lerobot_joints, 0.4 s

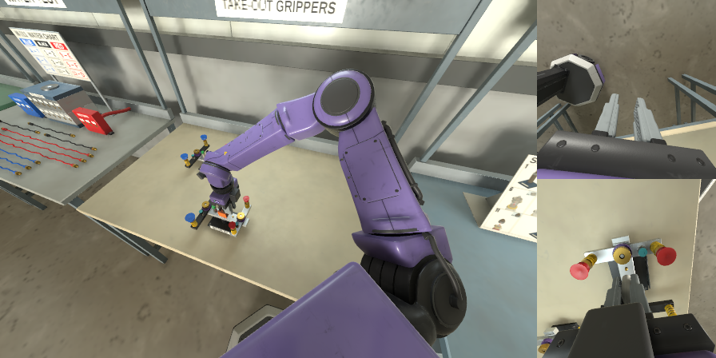R joints 126 15 39 100 110 61 -2, 489 -93 119, 0 -1 -100, -65 76 0, 15. L joints 134 104 62 126 -38 -137 2, 351 430 221, 0 0 -100, 96 27 0, 26. Torso joints 735. Base. Head -30 48. Camera 118 -38 669, 58 -33 -75, -50 -87 0
{"right_j1.pos": 126.2, "right_j2.pos": 15.2, "right_j3.pos": 39.2, "right_j4.pos": 99.9, "right_j5.pos": 110.2, "right_j6.pos": 60.9, "right_j7.pos": -1.6, "right_grip.pos": 16, "left_j1.pos": 133.6, "left_j2.pos": 103.9, "left_j3.pos": 61.8, "left_j4.pos": 125.7, "left_j5.pos": -37.7, "left_j6.pos": -137.2, "left_j7.pos": 2.2, "left_grip.pos": 28, "t1.pos": 735.3, "forward.pos": 0.0, "left.pos": 0.0, "turn_left.pos": 0.0, "pan.pos": -29.9, "tilt.pos": 48.4}

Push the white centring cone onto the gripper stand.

{"right_j1.pos": 124.1, "right_j2.pos": 14.2, "right_j3.pos": 38.2, "right_j4.pos": 99.2, "right_j5.pos": 109.8, "right_j6.pos": 58.3, "right_j7.pos": -0.2, "right_grip.pos": 0, "left_j1.pos": 133.6, "left_j2.pos": 103.8, "left_j3.pos": 61.8, "left_j4.pos": 125.7, "left_j5.pos": -37.6, "left_j6.pos": -137.2, "left_j7.pos": 2.2, "left_grip.pos": 28, "t1.pos": 735.1, "forward.pos": 0.1, "left.pos": 0.0, "turn_left.pos": 0.0, "pan.pos": -29.8, "tilt.pos": 48.4}
